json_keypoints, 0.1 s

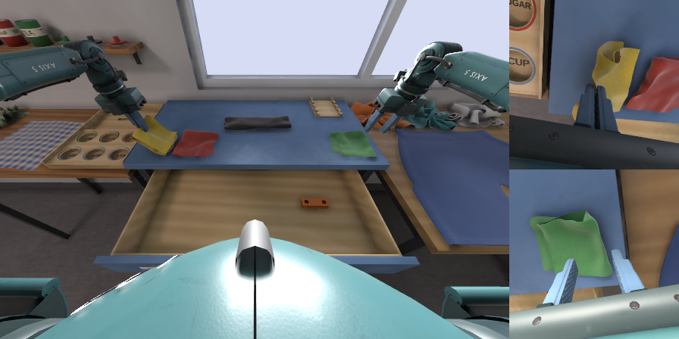R 583 -404 878, 8 11 -99, 1 -99 -11, 47. L 585 373 879, 6 -12 -99, -3 -99 12, 3. Base. Head 0 49. Camera 107 0 1212, 66 0 -75, 0 -100 0
{"right": {"points": [573.4, -417.0, 997.2, 582.1, -370.5, 881.9, 583.1, -437.5, 874.7]}, "left": {"points": [578.6, 387.8, 998.0, 585.1, 362.0, 880.5, 585.7, 384.6, 877.7]}, "base": [0.0, 0.0, 0.000], "head": [0.002, 0.851]}

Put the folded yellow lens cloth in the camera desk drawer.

{"right": {"points": [573.5, -416.8, 997.1, 582.3, -370.4, 881.8, 583.2, -437.4, 874.6]}, "left": {"points": [579.0, 388.3, 998.3, 585.3, 360.8, 881.0, 586.0, 386.6, 877.8]}}
